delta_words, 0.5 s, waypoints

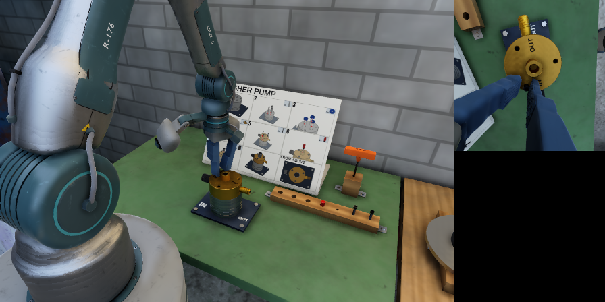R -35 478 684, -2 100 -1, -84 -2 -54, 16. Base. Camera 601, -1 52 85, 100 2 0

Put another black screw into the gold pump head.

R right 17 up 76 near 5 tipaway 0 B500500500
